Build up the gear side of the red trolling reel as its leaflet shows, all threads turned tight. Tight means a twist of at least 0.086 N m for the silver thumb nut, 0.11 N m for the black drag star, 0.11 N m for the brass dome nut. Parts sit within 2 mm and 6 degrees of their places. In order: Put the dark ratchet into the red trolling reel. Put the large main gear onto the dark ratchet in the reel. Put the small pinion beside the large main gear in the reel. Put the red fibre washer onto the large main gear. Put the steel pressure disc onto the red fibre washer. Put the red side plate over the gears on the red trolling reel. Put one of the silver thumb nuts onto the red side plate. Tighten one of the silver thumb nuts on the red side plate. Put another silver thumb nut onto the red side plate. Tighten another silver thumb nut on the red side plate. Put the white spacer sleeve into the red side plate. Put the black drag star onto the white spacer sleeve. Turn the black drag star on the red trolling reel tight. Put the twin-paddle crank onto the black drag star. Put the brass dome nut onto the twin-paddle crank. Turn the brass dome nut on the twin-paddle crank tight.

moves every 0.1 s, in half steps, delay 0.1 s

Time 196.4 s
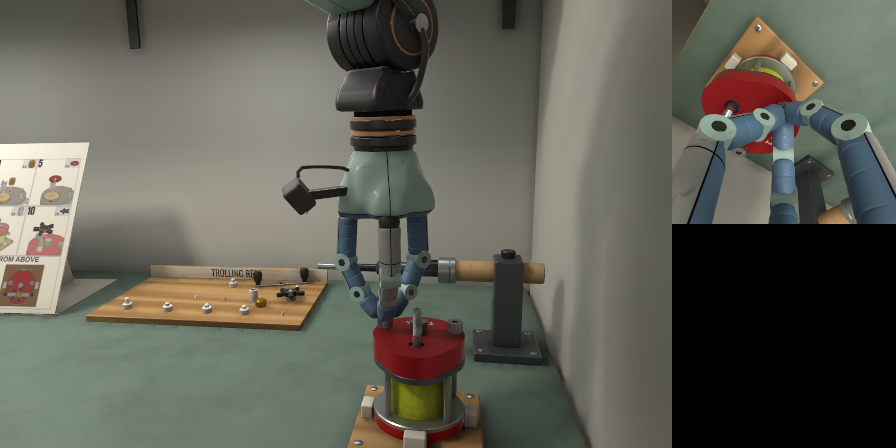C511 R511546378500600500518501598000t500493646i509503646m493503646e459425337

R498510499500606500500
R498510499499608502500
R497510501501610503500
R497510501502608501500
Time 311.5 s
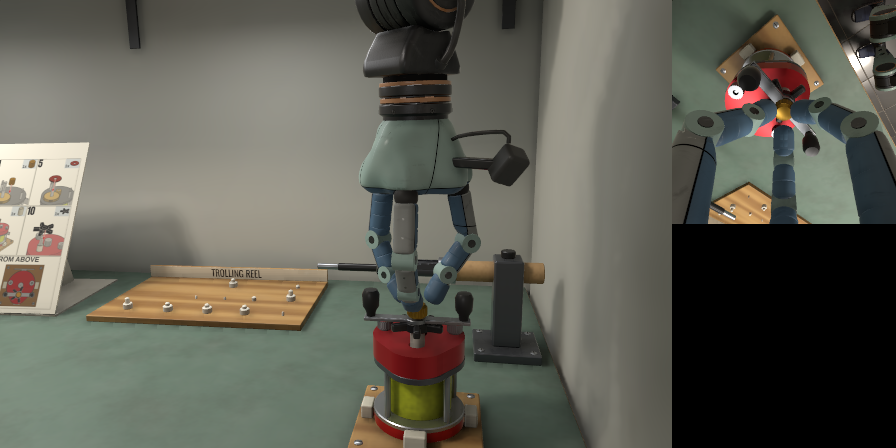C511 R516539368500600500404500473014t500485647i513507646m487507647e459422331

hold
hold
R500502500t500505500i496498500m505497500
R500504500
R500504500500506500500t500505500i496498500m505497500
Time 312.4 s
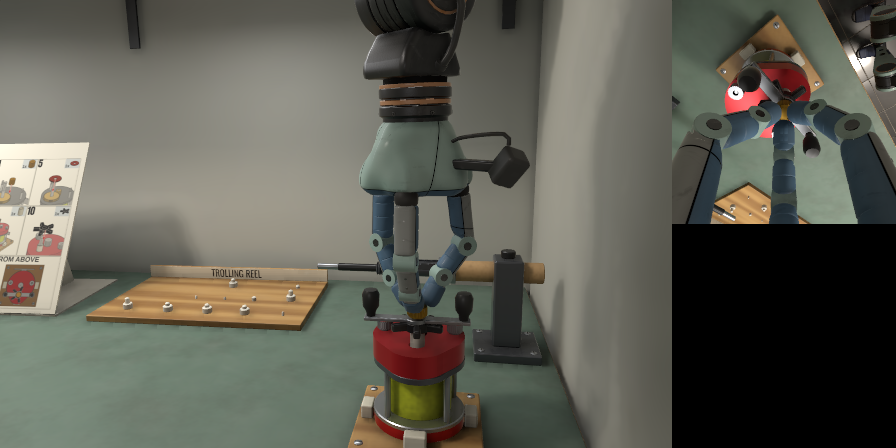C511 R517540368500600499400500496005t500489646i510505647m492505647e459422331

R500508500502604501500i492497496m506496496
R498508499502604501500i493497496
R498508499499608502500
R498508499501610503500
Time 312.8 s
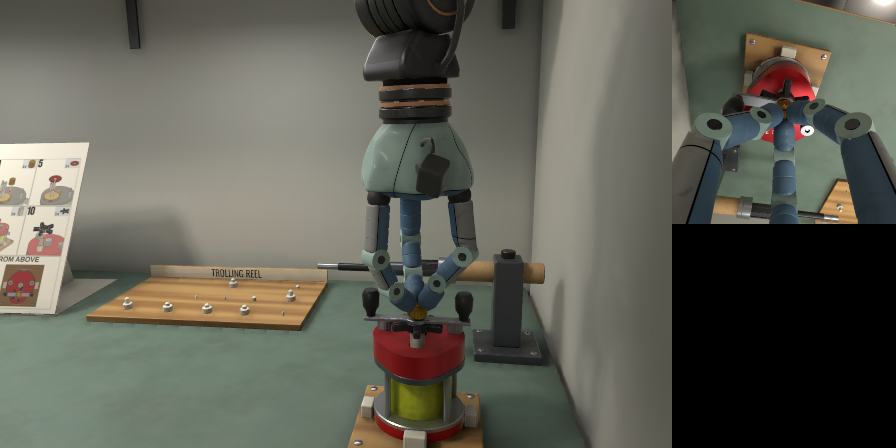C511 R517540368501600500426500567004t500491646i510505646m492505646e459422331

R498508499502608501500
R498508499502606501500
R498510499501608503500
R498508499501608503500
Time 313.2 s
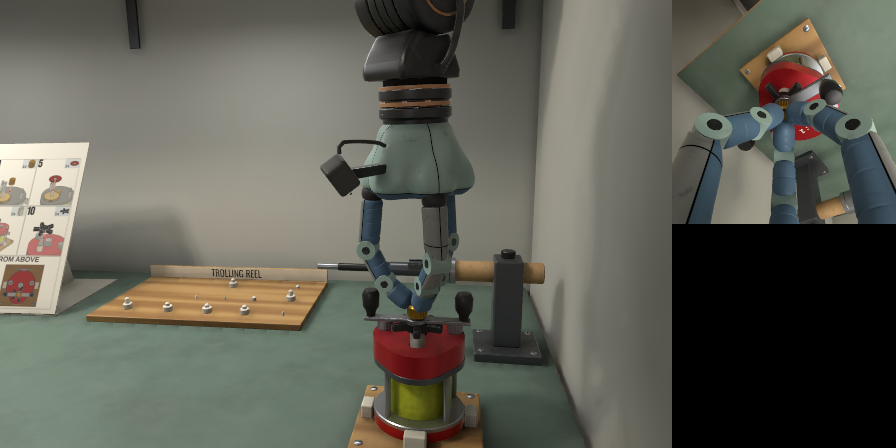C511 R517540368501600500497500600004t500491646i510505646m491505646e459422331

R497508501499608502500
R497510501499608502500
R497510501502608501500
R497508501502606501500
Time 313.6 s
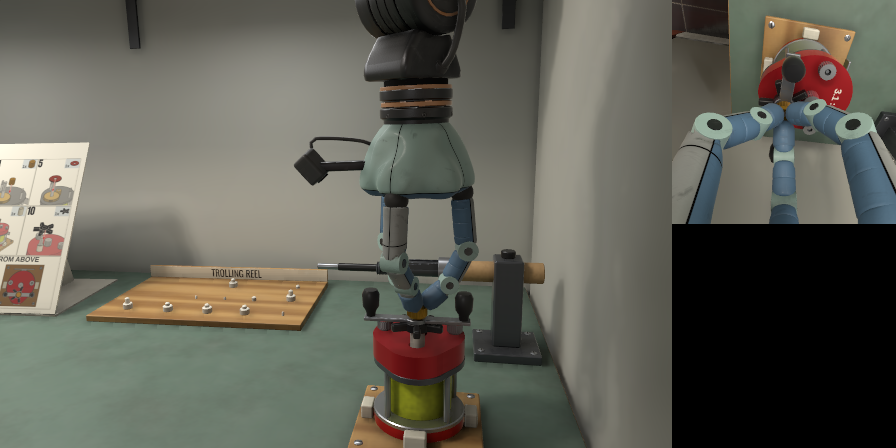C511 R517540368500600499570501571004t500491646i509505646m491505646e459422332

R497508501502606501500
R499510502502606501500
R499510502502608501500
R499508502502608501500
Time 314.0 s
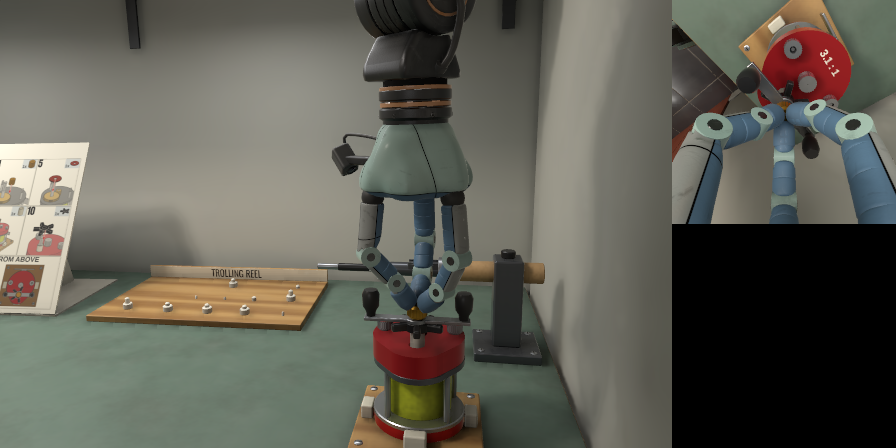C511 R517540368500600500600500500004t500492645i509505646m491505646e459422331

R499508502502608501500
R499510502502608501500
R499510502502606501500
R499510502501608503500
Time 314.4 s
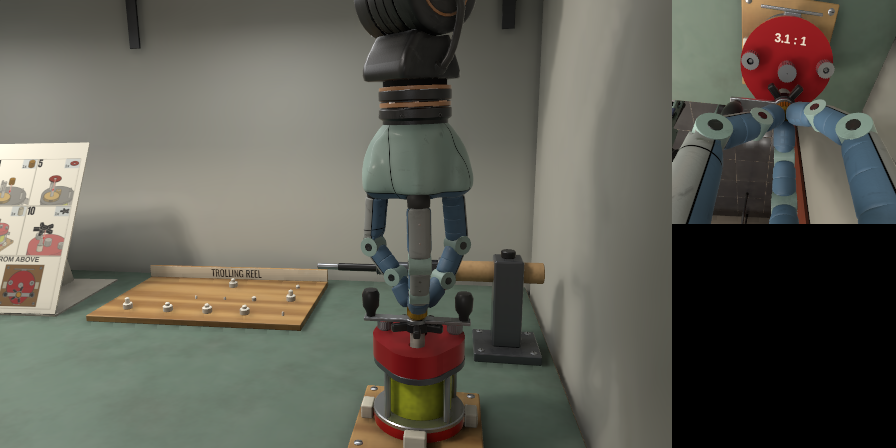C511 R517540368500600500569500428004t500492645i510506646m491506646e459422331

R500508500501608503500
R500510500500606500500
R499510502500608500500
R500510500500608500500
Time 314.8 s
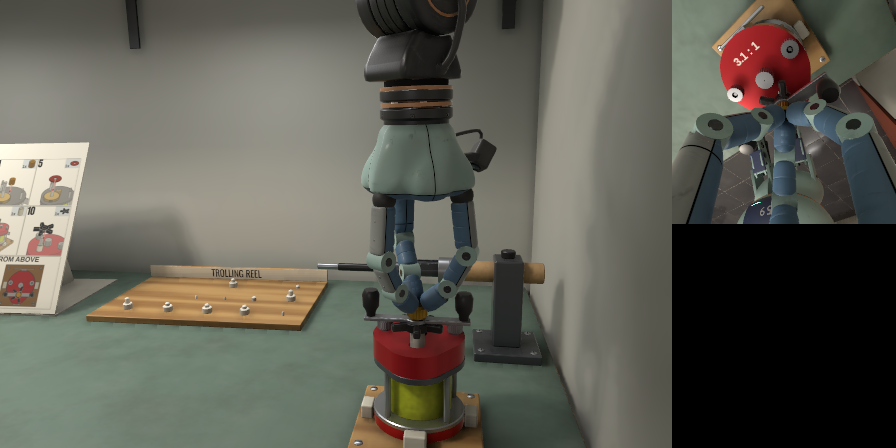C511 R517540368500600500496500400004t500492645i510505646m491506646e459422332

R500508500502608501500
R500508500502584501500
R500508500499542502500
hold
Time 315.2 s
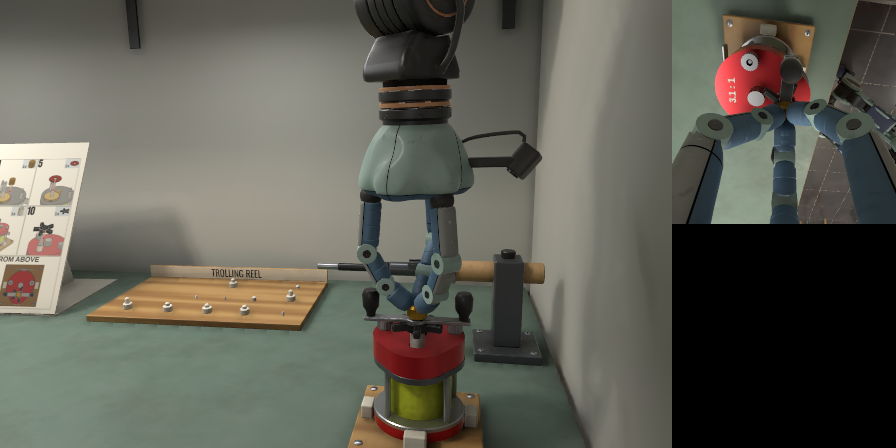C511 R517540368500600500435500424004t500492645i510505646m491506646e459422331

hold
R500498500
R500496500500492500500t500500499i496498498m504497498
R500496500500454500500t500496501i500501500m499500500
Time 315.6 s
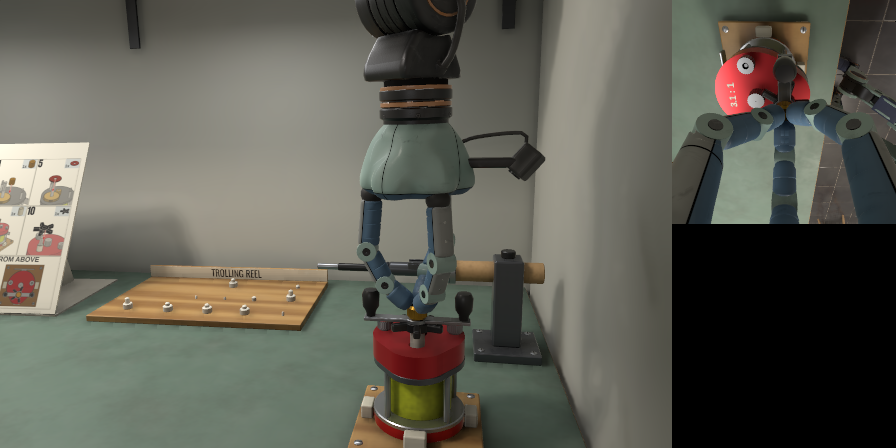C511 R517539368500600499434499425001t500493645i509505645m492505646e459422331

R500498500500412500500t500493502i504503501m495503501
R500500500500392500500m494503501
R500502500498392499500t500496501i504502501
R500500500498390499500
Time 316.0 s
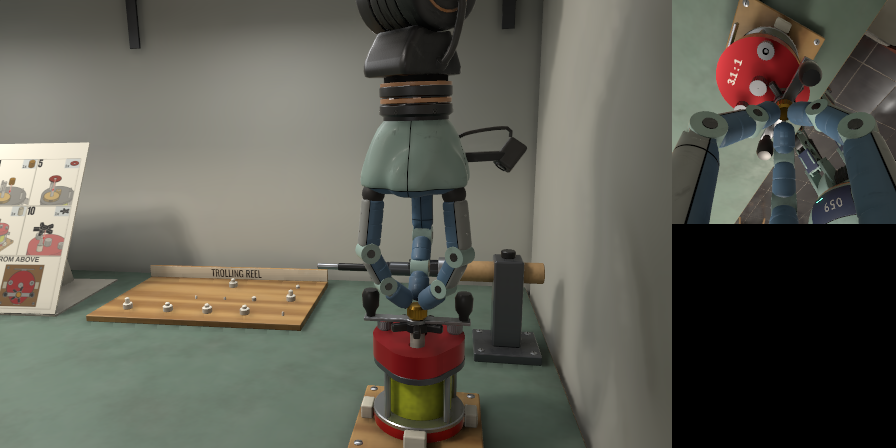C511 R516539368500600500493500400011t500486647i512507646m488507646e459422331

R500500500500390500500
R500500500500390500500
R500500500498390499500
R500500500498390499500
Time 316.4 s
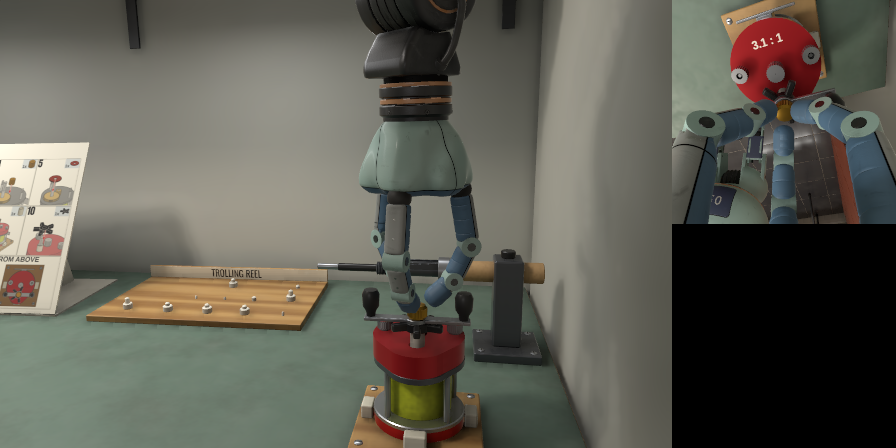C511 R517539368500600500569500428014t500485647i513508646m487507646e459422331

R500500500500390500500
R500500500500390500500
R500500500498390499500
R500500500498388499500
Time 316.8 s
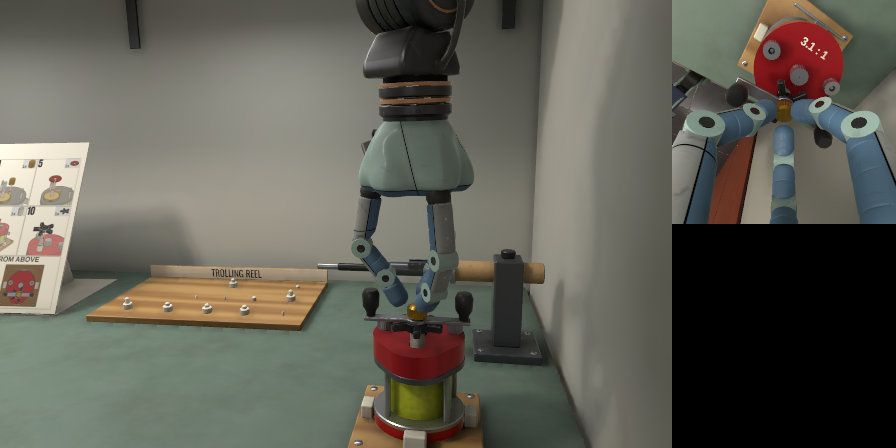C511 R517539368500600500600500502014t500485647i513508646m487507646e459422331

R500500500497388501500
R500500500497390501500
R500500500500392500500
R500500500500390500500
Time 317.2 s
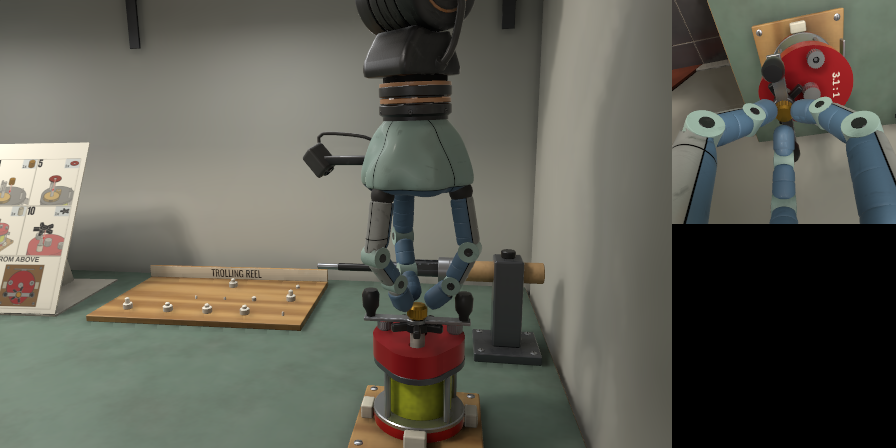C511 R516539368500600499565501576014t500485647i513508646m487507646e459422331

R500500500498390499500
R500502500498390499500
R500500500500392500500
R500500500500390500500
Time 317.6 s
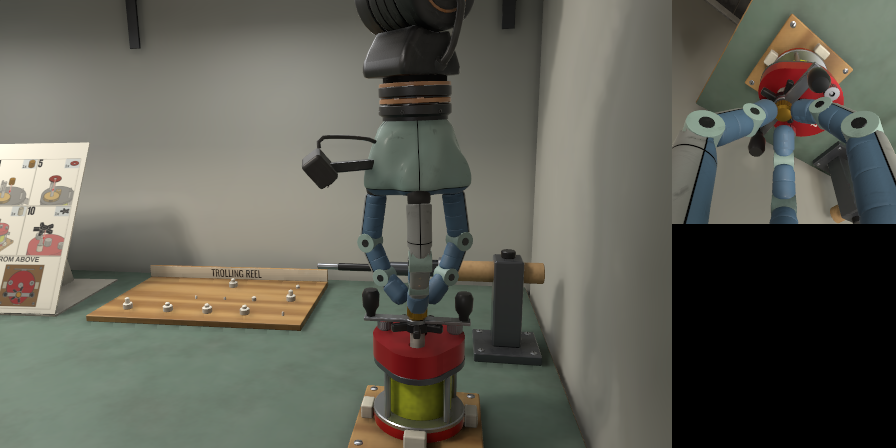C511 R516539368500600500487500599014t500485647i513508646m487507646e459422331

R500500500498390499500
R500500500498390499500
R500500500498398499500
R500500500500438500500
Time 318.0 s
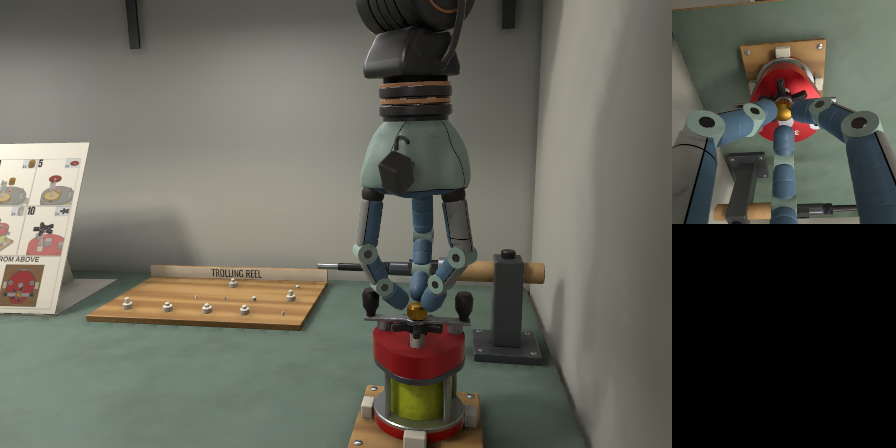C511 R517539368500600500418500558014t500485647i513508646m487507646e459422331

R500500500500478500500
R500500500500496500500
hold
hold
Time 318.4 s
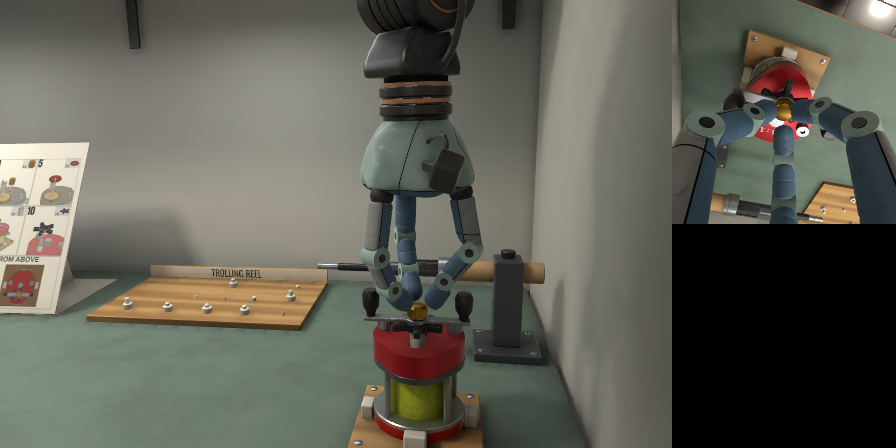C511 R516539368500600500409500541014t500485647i513508646m487507646e459422331

Rt500506500i496498500m504498500
R500502500
R500502500500502500500t500506500i496498500m504498500
R500502500500512500500t500506500i496497500m505497500
R500504500500526500500t500506499i496497500
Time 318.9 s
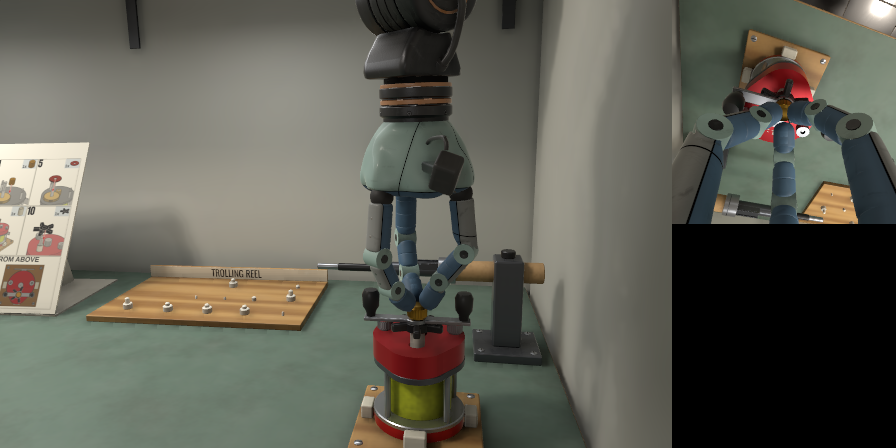C511 R517539368500600500410500543005t500490647i510506647m490505647e459422331

R500506500500560500500i499500500
R497508501500592500500t500506497i493496496m506496496
R497508501502604501500t500505496i492496495m507495495
R498508499501606503500
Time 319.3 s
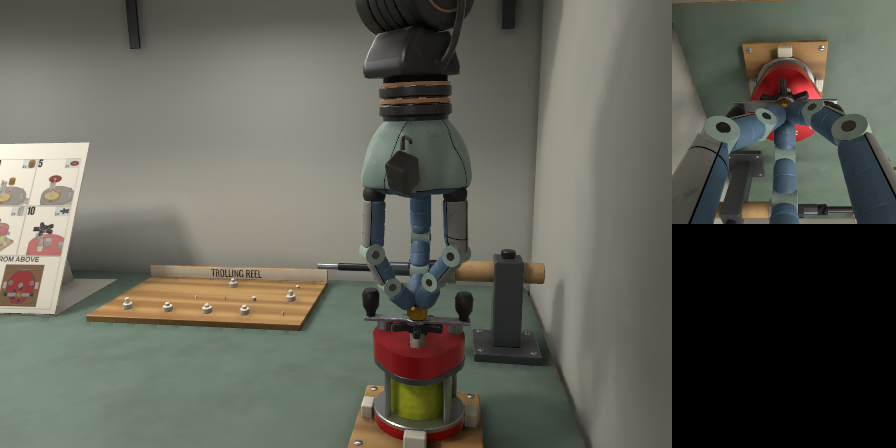C511 R517539368501600499443501582001t500493647i509505647m493505647e459422331

R498508499501610503500
R500508500502612501500
R498508499502612501500
R498508499501610503500
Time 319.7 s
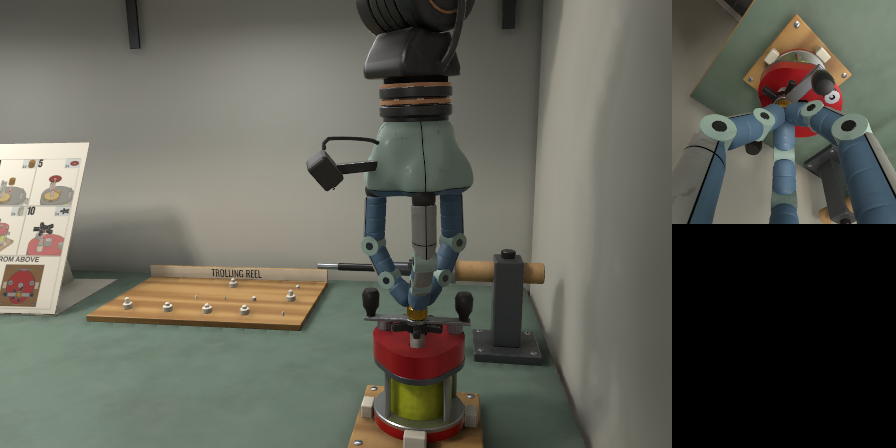C511 R517539368500600500520500598001t500493646i508504646m492505646e459422331

R497508501501608503500
R497510501500610500500
R497508501500610500500
R497508501501610503500
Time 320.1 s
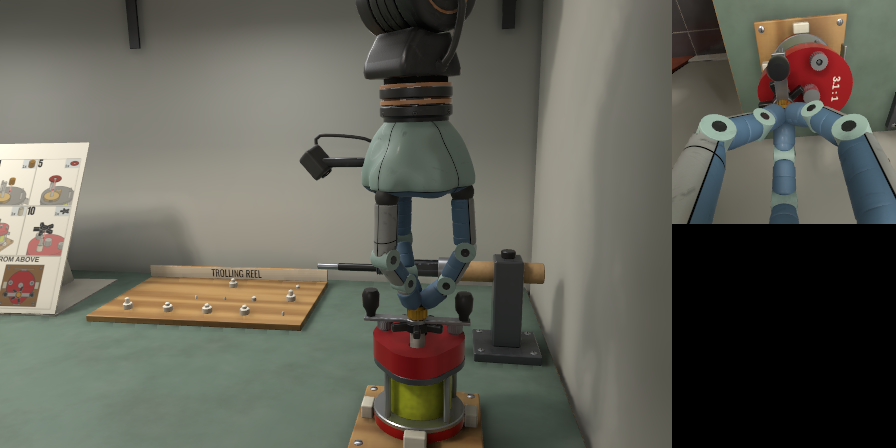C511 R517539368501600499585500552001t500493646i508504646m492505646e459422331

R498510499501608503500
R497510501502610501500
R497508501502610501500
R499508502502610501500
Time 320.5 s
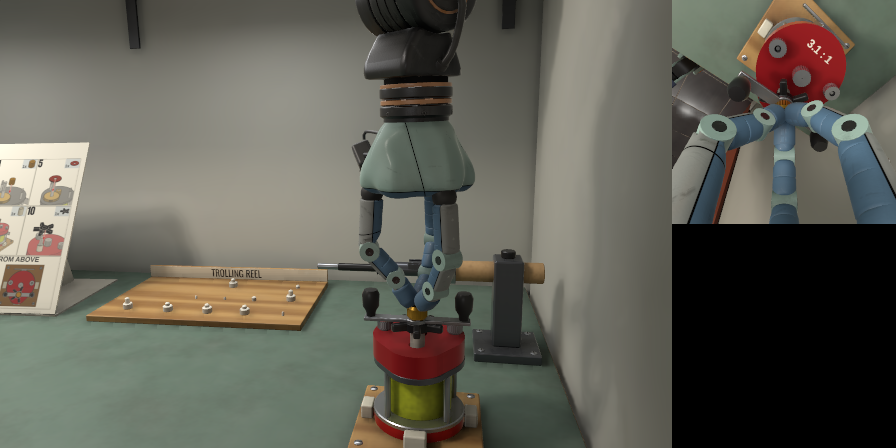C511 R517539368500600500597499474001t500493646i508505646m492505646e459422331

R499510502502610501500
R499510502502608501500
R499510502502610501500
R499510502501610503500
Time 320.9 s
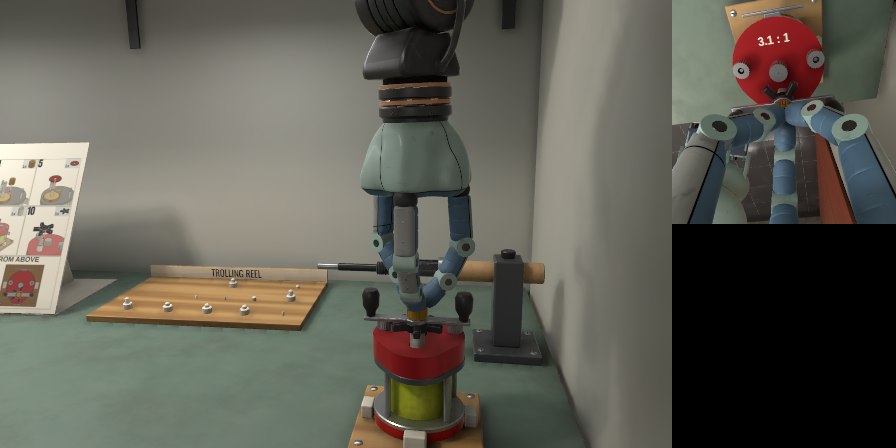C511 R517539368500600500546500411001t500493646i508504646m493506646e459422331

R499510502501608503500
R499510502502610501500
R499508502500608500500
R499508502500602500500
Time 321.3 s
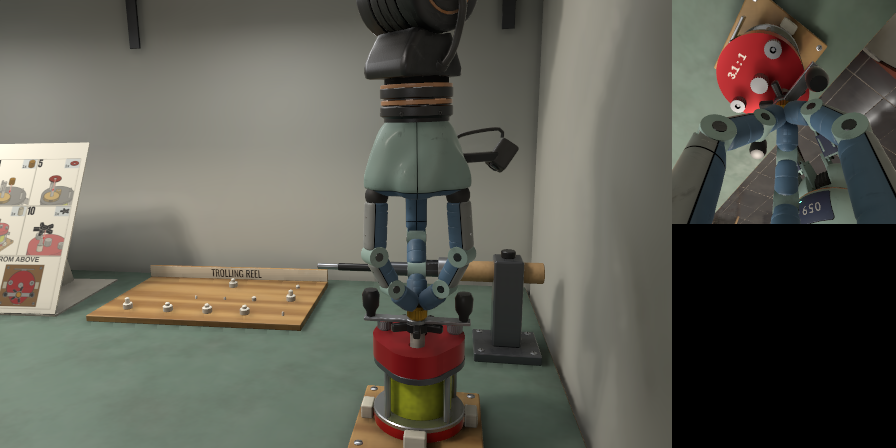C511 R517539368500600500468500405001t500493646i509503646m494507646e459422331

R499510502500566500500
R500510500500524500500
hold
hold
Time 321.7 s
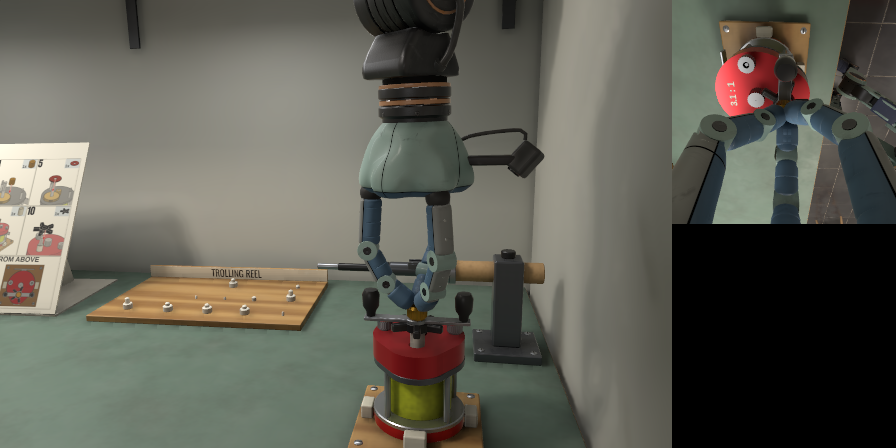C511 R517539368501600499434500425001t500493646i509503646m494507646e459422331

R500496500t500504499i493498497m504495497
R500494500499494502500t500498500i498501499m499497499
R500496500500460500500t500491500i505504500m493502500
R500498500500422500500t500489501i508505501m491504501
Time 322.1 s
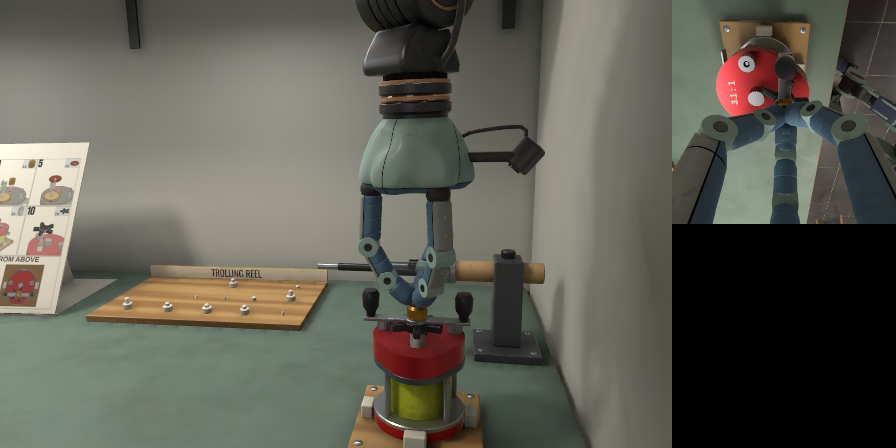C511 R517539368500600499438499421001t500492646i508504646m493505646e459422331

R500500500500404500500
R500500500500402500500
R500500500500402500500t500499500
R500500500498402499500m499500500
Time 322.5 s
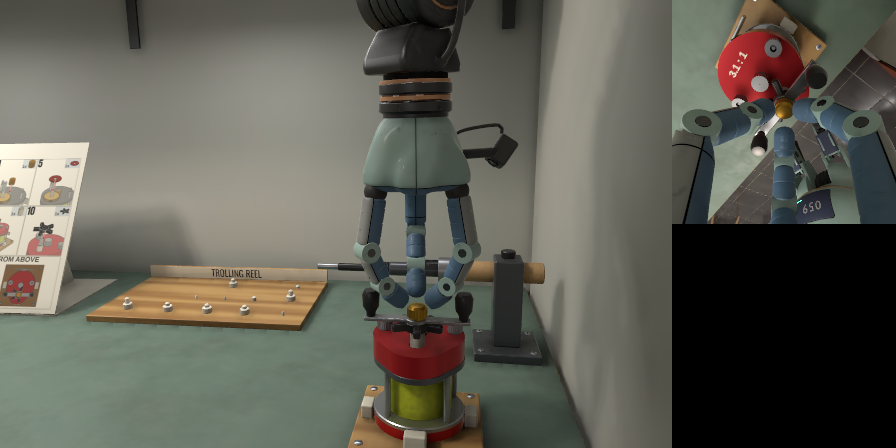C511 R517538368500600500505500400019t500482647i515509647m485509647e459422331

R500500500498402499500
R500500500500402500500
R500500500500402500500
R500500500498402499500
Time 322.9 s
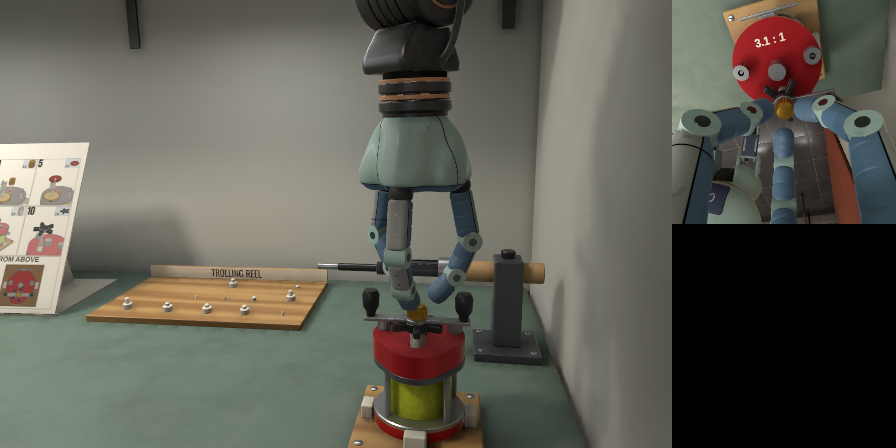C511 R516538368500600500572500430019t500483647i516509647m485509647e458422331

R500500500498402499500
R500500500500402500500
R500500500499402502500
R500500500497408501500
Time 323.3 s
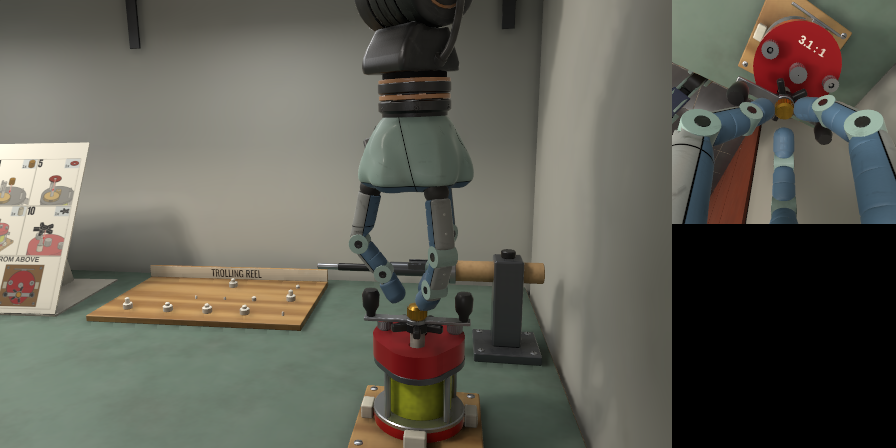C511 R516538368500600500600500497019t500483647i516509647m485509647e459422331

R500502500500444500500
hold
R500500500500498500500
hold
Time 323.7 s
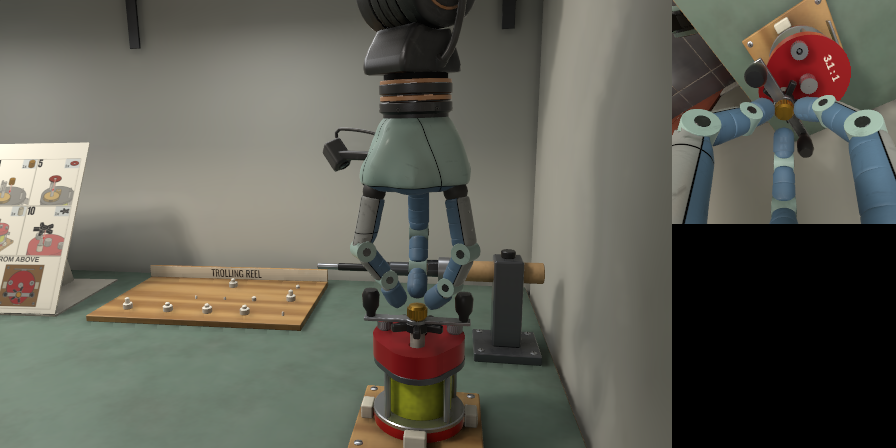C511 R516539368500600500595500531019t500483647i516509647m484509647e459422331

hold
R500506500
R503512499
R503514499
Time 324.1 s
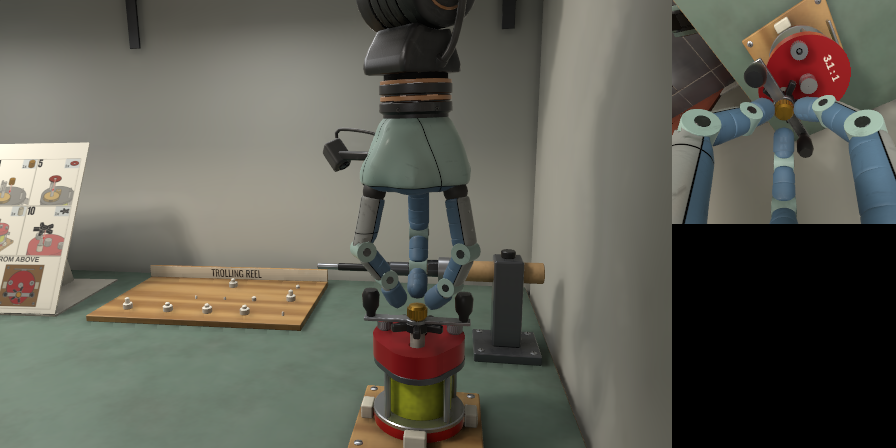C511 R516539368500600500595500531019t500483647i516509647m484509647e459422331

R503512499
hold
R500502500
hold
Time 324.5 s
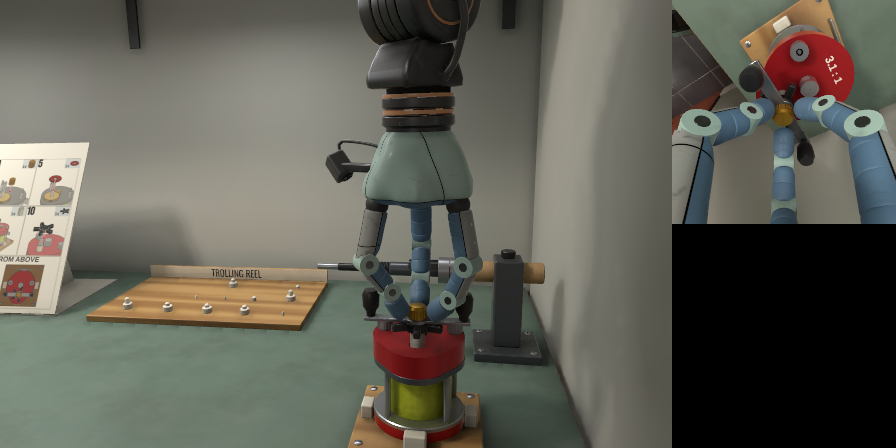C511 R517541368500600500595500531019t500483647i516509647m484509647e460423332

hold
Rt500505500i495497500m504498500
hold
Rt500501500i494497500m505497500
R500500500i499499499m502499500
Rt500514493i484491490m514492491
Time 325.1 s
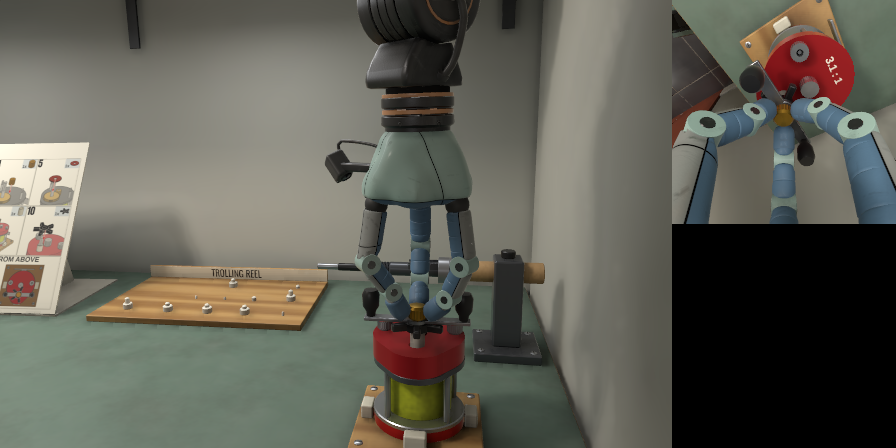C511 R517541368500600500595500531014t500484647i513507648m487507647e460423332

Rt500526486i471483478m527484479
Rt500532478i463479466m535480467
Rt500528481i469482472m530483474
Rt500523484i468481470m531482472
Rt500524483i467481469m532481471
hold
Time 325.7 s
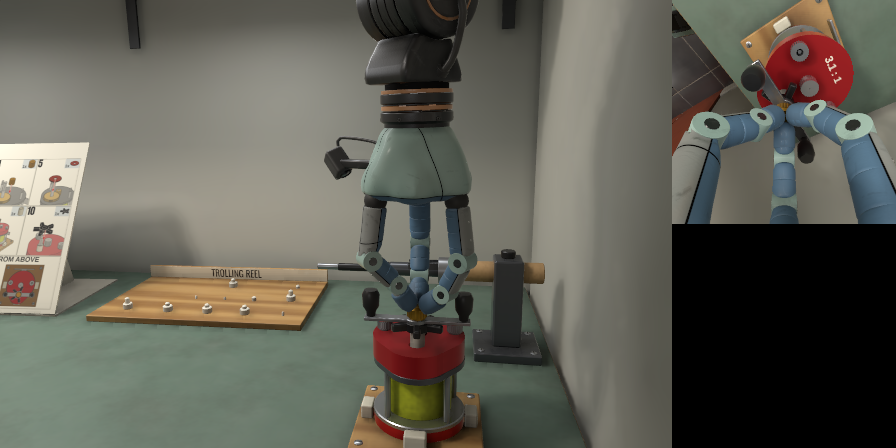C511 R517540368500600500595500531004t500492644i509506645m491506645e460423332

hold
R502512501
R502518501500502500500
R502518501500510500500
R502518501500518500500
R502518501499522502500
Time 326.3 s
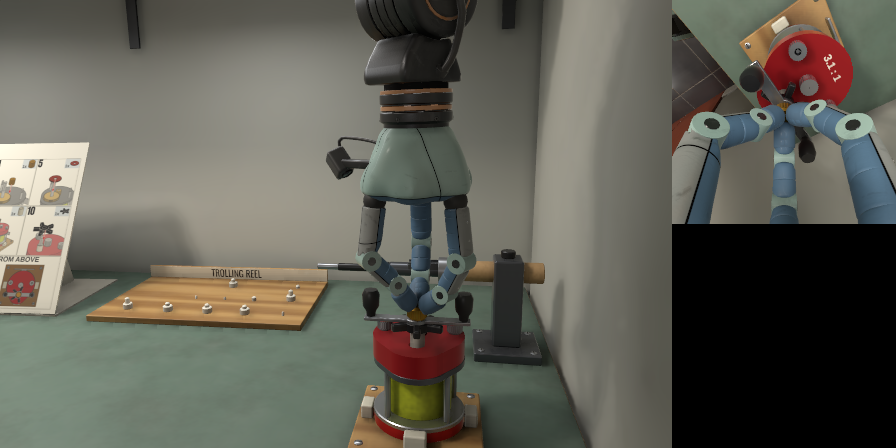C511 R517541368500600500597500524004t500492644i509506645m491506645e460423332

R502518501499520502500
R502518501500514500500
hold
hold
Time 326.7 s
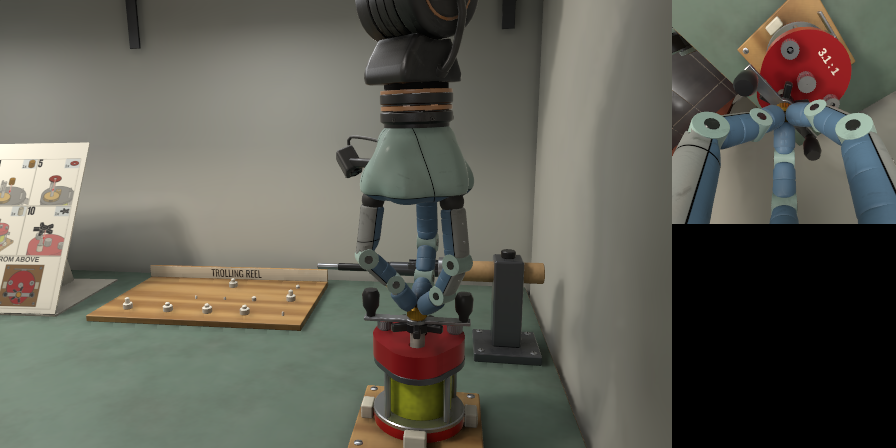C511 R517541368500600500599500514004t500492644i509506645m491506645e460423332

R502518501499514502500
R502518501499526502500
R502518501500520500500
hold
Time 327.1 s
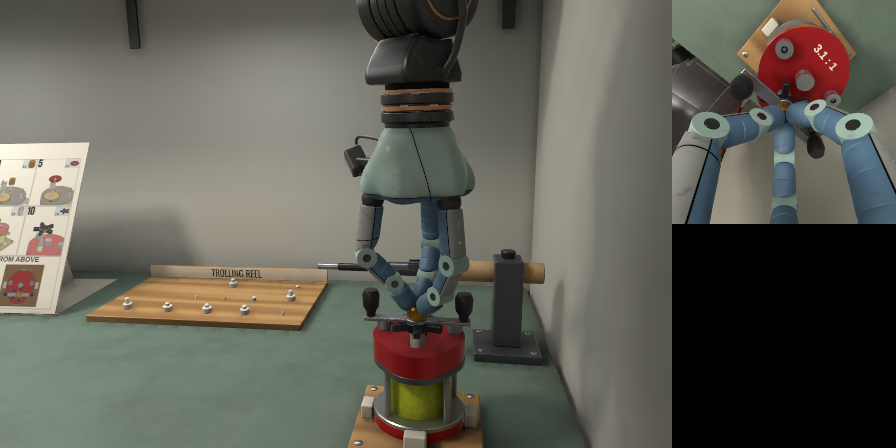C511 R517541368500600500600500502004t500492644i509505645m491506645e460423332

hold
R502518501499514502500
R502518501499528502500
R502518501500520500500
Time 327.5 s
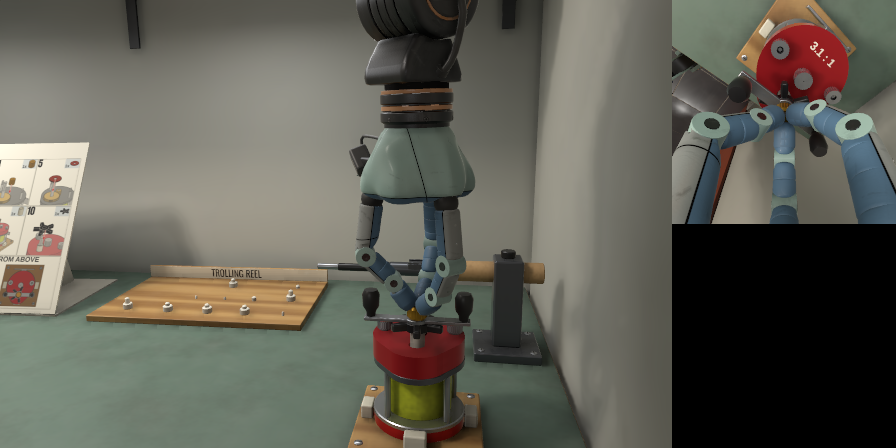C511 R517541368500600500600500492004t500492644i509505645m491506645e460423332

R502518501500508500500
hold
hold
R502518501500514500500
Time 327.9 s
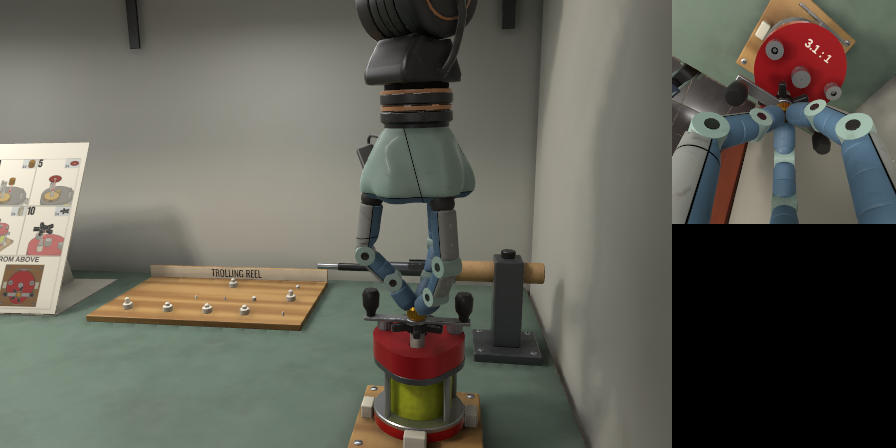C511 R517541368500600500599500489004t500492644i509505645m491506645e460423332

R502518501500526500500
R502518501499520502500
hold
hold
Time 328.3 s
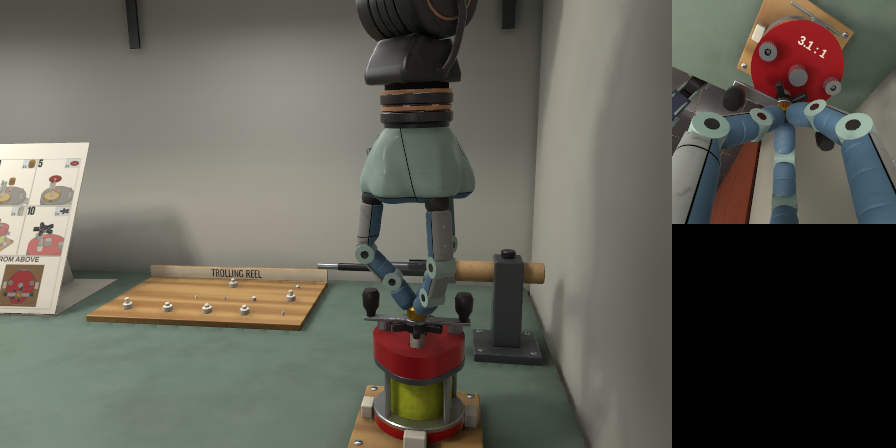C511 R517541368500600500597500476004t500492644i509505645m491506645e460423332

R502518501500516500500
R502518501500528500500
R502518501500520500500
hold
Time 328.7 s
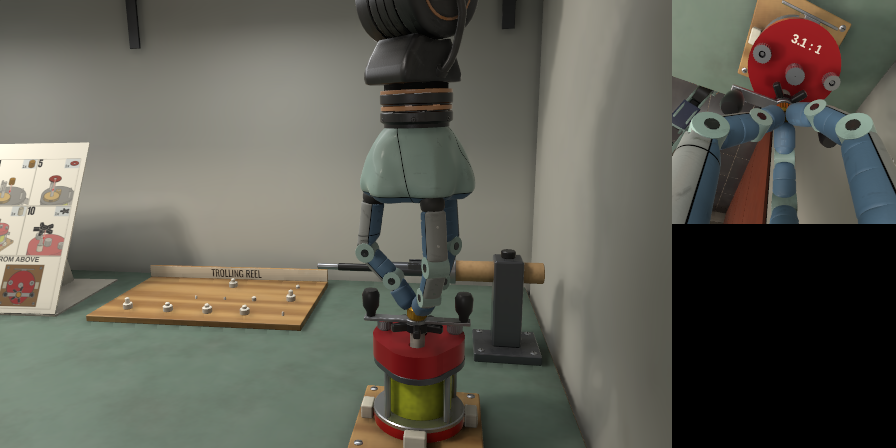C511 R517541368500600500593500465004t500492644i509505645m491506645e460423332

hold
R502518501499516502500
R502518501499528502500
R502518501500522500500
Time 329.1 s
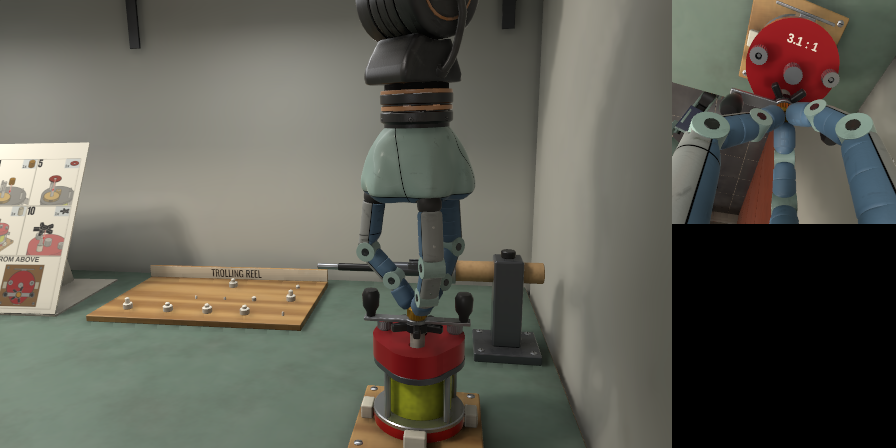C511 R517541368500600500589500455004t500492644i509505645m491506645e460423332

hold
hold
R502518501499516502500
R502518501499528502500
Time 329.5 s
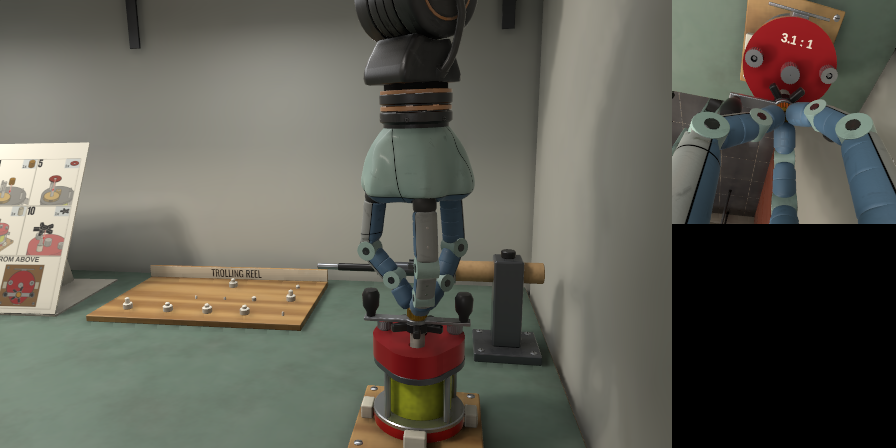C511 R517541368500600500585500448004t500492644i509505645m491506645e460423332

R502518501500520500500
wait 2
R502514501m531481471
R502510501t500517489i474485479m524485480
R502506501t500503498i491495494m508495495
